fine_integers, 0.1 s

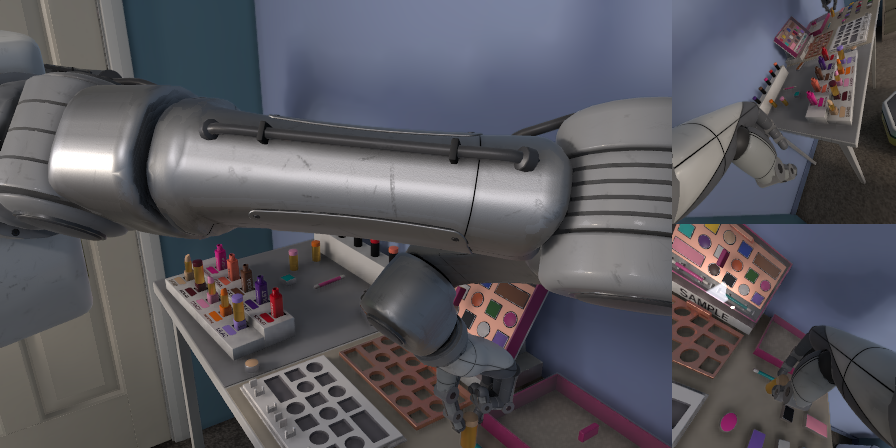R 457 -367 86, 0 0 -100, 94 -35 0, 5, tips 16 33 134, 18 63 135, 7 47 77, -11 44 68. L 524 500 162, 0 0 -100, -56 83 0, 14, tips 15 -29 135, 17 -73 135, 7 -47 80, -11 -43 71. Camera -79 -683 614, 64 66 -39, 71 -71 -3
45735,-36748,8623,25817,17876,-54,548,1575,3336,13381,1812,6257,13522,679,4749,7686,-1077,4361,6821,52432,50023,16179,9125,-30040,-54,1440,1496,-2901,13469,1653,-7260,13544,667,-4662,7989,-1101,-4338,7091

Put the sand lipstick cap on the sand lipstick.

45868,-32427,12882,24920,19108,-59,0,1771,5009,12883,1977,4684,12924,679,4748,7388,-1078,4362,6601,52366,50064,16190,9126,-30040,-44,1444,1473,-2911,13467,1563,-7296,13480,708,-4674,8010,-1098,-4338,7100
